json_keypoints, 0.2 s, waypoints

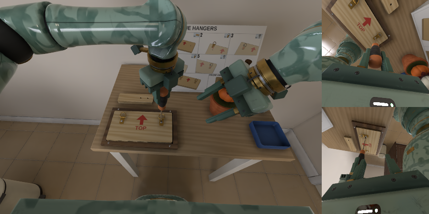R 347 -114 235, 5 59 -80, -93 -27 -25, 56. L 417 4 195, 2 0 -100, 63 -78 1, 29. Base. Head 1 54. Camera 140 2 516, 59 1 -80, 2 -100 0
{"right": {"points": [341.1, -184.6, 331.4, 382.5, -103.4, 244.5, 311.6, -123.6, 225.2]}, "left": {"points": [414.8, 4.1, 315.3, 431.9, -14.7, 195.5, 401.4, 23.3, 195.1]}, "base": [0.0, 0.0, 0.000], "head": [0.024, 0.935]}

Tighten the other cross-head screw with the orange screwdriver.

{"right": {"points": [340.9, -184.7, 331.6, 382.4, -103.5, 244.8, 311.5, -123.6, 225.5]}, "left": {"points": [416.4, 3.1, 316.8, 427.6, -0.6, 197.0, 408.8, 7.0, 196.7]}, "base": [0.2, 0.0, 0.000]}
